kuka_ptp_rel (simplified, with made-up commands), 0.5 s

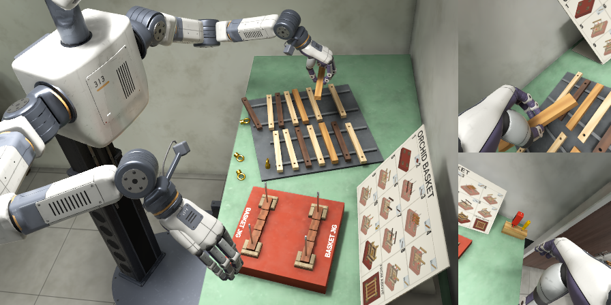R joints 106 61 -93 102 -105 71 -136, 599 -301 428, 0 0 -100, 100 0 0, 96, tips 15 -12 123, 21 106 124, 4 106 125, -13 107 122, -28 104 102. L joints -6 55 19 104 46 -72 18, 483 535 221, 0 1 -100, -96 -28 0, 16, tips 15 -31 124, 23 -62 125, 6 -62 125, -10 -42 57, -22 -41 51. Torso joints 840. Base. Camera 968 -679 1198, -43 57 -70, 86 49 -12

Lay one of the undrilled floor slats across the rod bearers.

L: PTP_REL {A1 13.82, A2 -0.67, A3 -18.98, A4 4.29, A5 12.89, A6 0.56, A7 -19.78}
L: GRIP(0.9)
L: SET_ring({ring_x -0.1, ring_y -1.1, ring_z -1.0})
